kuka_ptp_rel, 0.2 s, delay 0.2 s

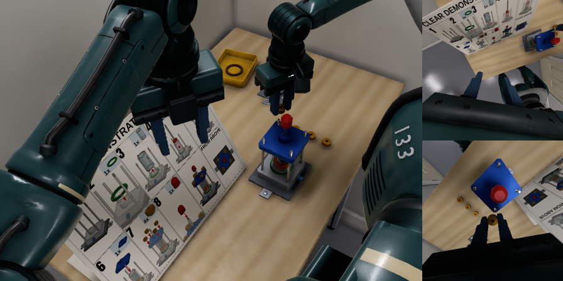R joints 89 47 -96 116 86 -84 -87, 402 -168 172, 1 0 -100, 39 92 0, 21. L joints 111 43 -80 114 114 -105 45, 365 153 388, 1 -1 -100, -50 -87 0, 44. Torso joints 494. Base. Camera 88 381 794, 46 -47 -76, -76 -64 -6

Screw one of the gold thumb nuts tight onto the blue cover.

R: PTP_REL {A1 0.72, A2 0.02, A3 -0.88, A4 -0.14, A5 0.59, A6 0.86, A7 -23.91}
R: GRIP(0.0)
L: PTP_REL {A1 0.02, A2 0.01, A3 0.02, A4 -0.10, A5 0.03, A6 -0.05, A7 -0.08}
